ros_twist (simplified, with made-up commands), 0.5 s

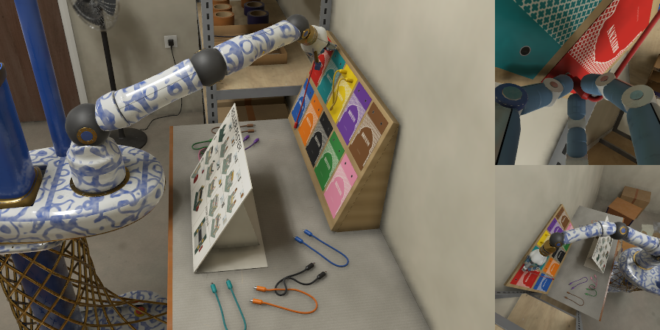R 775 399 337, 54 66 -52, -77 64 2, 10, tips 0 -13 146, 11 6 147, -11 5 147. Base. Camera 328 -1140 963, 10 81 -57, 99 -13 -1

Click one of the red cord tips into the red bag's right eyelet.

twist: {linear: {x: 0.009, y: 0.006, z: -0.003}, angular: {x: 0.00, y: 0.00, z: 0.00}}
gripper: {position: 0.000}
thumb: {thumb_x: 0.000, thumb_y: 0.000, thumb_z: 0.000}
index: {index_x: 0.000, index_y: 0.000, index_z: 0.000}
middle: {middle_x: 0.000, middle_y: 0.000, middle_z: 0.000}
cmd_vel: {linear: {x: 0.000, y: 0.000}, angular: {z: 0.000}}
